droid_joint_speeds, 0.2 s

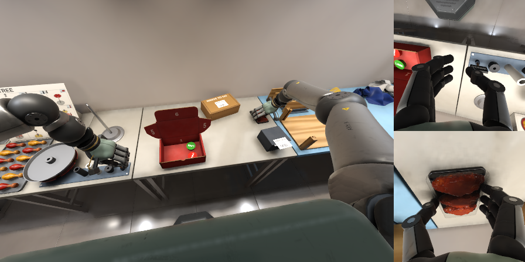R joints 83 43 -122 35 -39 30 6, 703 -540 23, 34 11 -93, -10 99 8, 82, tips 0 -50 146, 23 50 147, 0 50 147, -23 50 147. L joints 100 67 -102 127 -77 5 62, 413 273 151, 1 -16 -99, -3 99 -16, 24, tips 0 22 145, 23 -20 147, 0 -20 147, -23 -20 147. Torso joints 745. Base. Head -9 52. Camera 130 -12 665, 61 -9 -79, -15 -99 0

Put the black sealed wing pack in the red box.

[0.23, 0.13, 0.01, 0.24, -0.18, -0.10, -0.05, 0.47, 0.000, 0.016, 0.000, 0.000, -0.007, 0.000, 0.000, -0.006, 0.000, 0.000, -0.007, 0.000, 0.00, 0.01, 0.00, 0.01, 0.00, 0.00, 0.00, 0.81, 0.000, 0.000, 0.000, 0.000, 0.000, 0.000, 0.000, 0.000, 0.000, 0.000, 0.000, 0.000, 0.000, 0.000, 0.000, 0.00, 0.00, 0.00]
